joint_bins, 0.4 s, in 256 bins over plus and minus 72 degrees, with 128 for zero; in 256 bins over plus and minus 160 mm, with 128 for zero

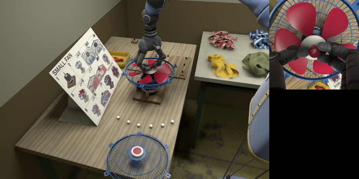R joints 120 32 -110 118 -75 20 130, 660 -109 162, 0 1 -100, 71 70 1, 17, tips 0 -22 158, 15 17 160, -15 18 160. Torso joints 622. Base. Camera 316 779 782, 34 -70 -62, -91 -41 -4

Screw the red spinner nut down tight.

132 126 122 128 133 129 165 2 128 129 128 128 128 128 128 127 127 128 128 128 128
